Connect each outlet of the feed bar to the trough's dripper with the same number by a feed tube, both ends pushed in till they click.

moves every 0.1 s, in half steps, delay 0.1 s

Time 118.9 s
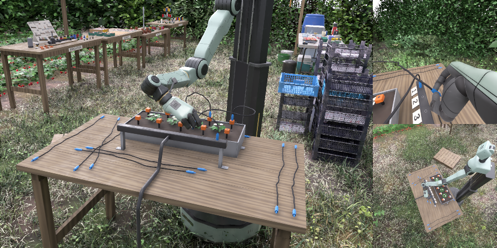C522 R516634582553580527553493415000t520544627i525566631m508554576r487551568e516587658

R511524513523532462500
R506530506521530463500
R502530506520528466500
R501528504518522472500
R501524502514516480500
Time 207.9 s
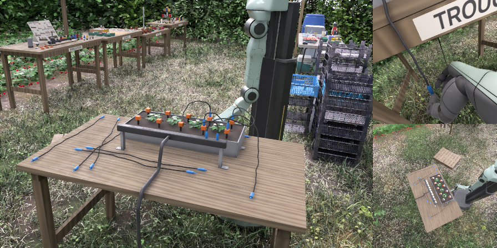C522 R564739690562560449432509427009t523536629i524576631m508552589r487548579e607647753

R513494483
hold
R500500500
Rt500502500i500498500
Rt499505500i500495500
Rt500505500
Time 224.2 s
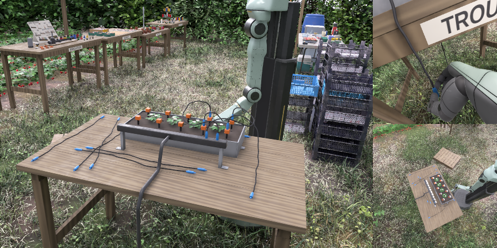C522 R564736689563560451433510426001t522540629i524569631m508552589r487548580e611647753

Rt500503497i500497497m500500498r500500498
Rt501506496i501495495m500500496r500500496
Rt501507497
Rt501507498i501494498m500500496r500500496
Rm500500496r500500497
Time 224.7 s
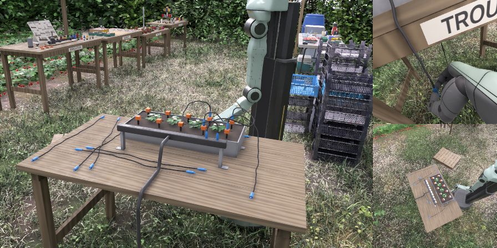C522 R564736689563560451433510426000t522541627i525567629m508553586r487548576e611647753

Rm500500496r500500497
Ri501493497m500500496r500501497
R499498503t501509496i502491495m500500496r500501497
R498484518498498501500t502516492i503485490m500501497
R494466532498496501500t503523487i505479485r500501498
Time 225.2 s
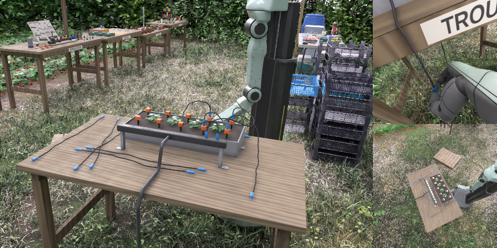C522 R564736690563560451433510426000t522541628i525567631m508553579r487549571e611647753

R490442537499494498500m500501498
R489422536499492498500i504478486r500501498
R487404528500488500500t504522489r499501498
R486392520499486498500
R488388513499488498500
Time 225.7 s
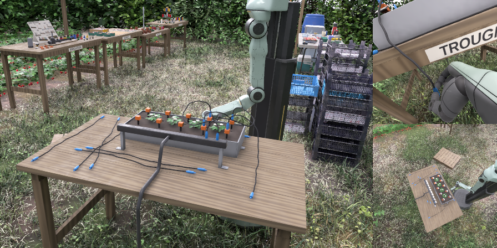C522 R562718699565560454438509422000t521543627i525566630m508554576r486551568e618647753

R490386508501488497500
R495384498501488497500
R498386488499490498500
R500396483499492498500
R500406481499492498500
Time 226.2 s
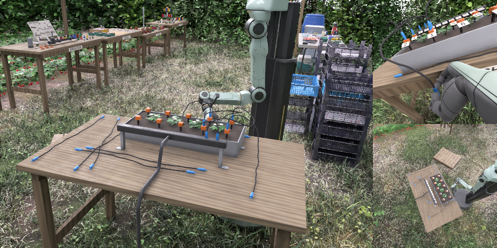C522 R559690700569561461445510417000t521543627i525566631m508554576r486551567e619646753

R500420481499494496500
R500432483499496496500
R499446485497496499500
R500460487
R499480492
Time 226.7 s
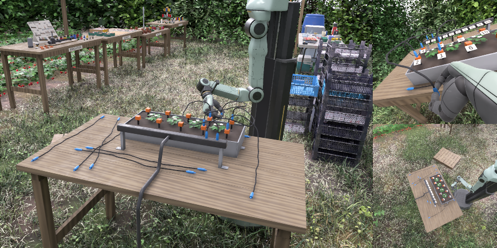C522 R559666695571561465450510414000t521543627i525566631m508554576r486551567e615647754

hold
R500500500
hold
hold
R500494500e500494500
R500482500e500482500
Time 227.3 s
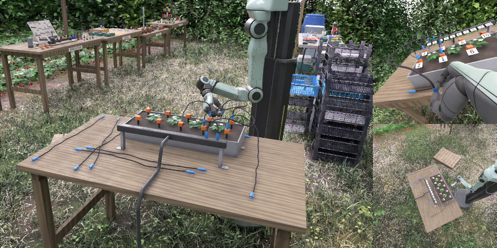C522 R559663694572560465450509414000t521543627i525566631m508554576r486551567e614647754

R500472500e500470500
R500462500e500462500
R500452500e500458500
R500448500t506522489i505478485r500501500e500458500
R500452500e500458500
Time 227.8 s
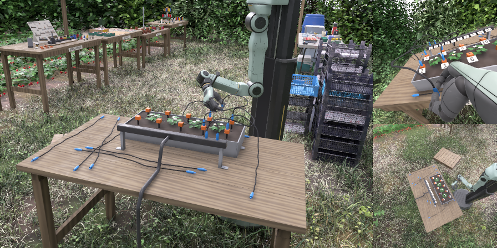C522 R559652694572560465450509414000t521543627i525566631m508554576r486551567e614639754

R500456500e500458500
R500458500e500458500
R500460500e500458500
R500460500e502458499
R500460500e502458499
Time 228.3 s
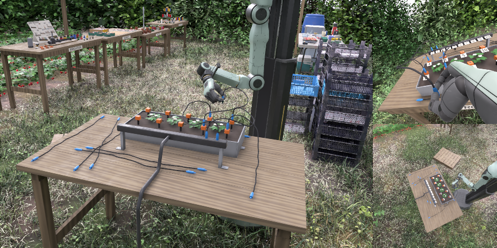C522 R559640694572560465450509414000t522543628i525566631m508554576r486552567e614627754

R500456500e500458500
R500458500e500458500
R500458500e500458500
R500460500e502458499
R500458500e500458500
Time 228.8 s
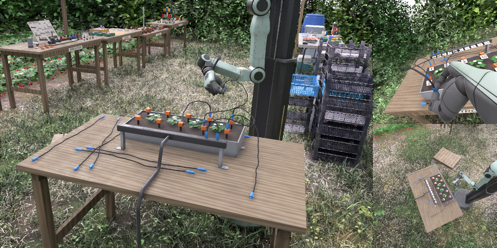C522 R559628694572560465450509414000t522543628i525566631m508554576r486552567e614615754

R500458500e500460500
R500462500e502460499
R500472500e504460501
R500484500e504472501
hold
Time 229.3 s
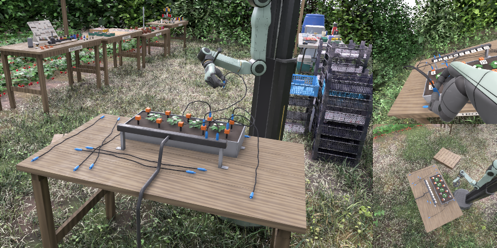C522 R559619694572560465450509414000t522543628i525566631m508554576r486552567e614603754

hold
hold
hold
hold
hold
